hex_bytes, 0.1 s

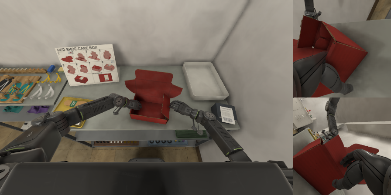R 175 622 333, -55 65 53, -70 -70 14, 45, tips 13 10 105, 17 67 105, 3 68 105, -11 69 102, -23 70 92. L -90 693 376, -2 92 39, -98 -9 15, 54, tips 13 -5 104, 17 -72 106, 3 -73 105, -11 -73 102, -23 -76 92. Base. Head 0 56. Camera 712, 0 83 56, 100 0 0

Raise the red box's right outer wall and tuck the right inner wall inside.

85885A8318008008006F78008008008008008008008008008008008008008008008008008008008008004DE8008008008017F17FF800800800800800800800800800800800800800800
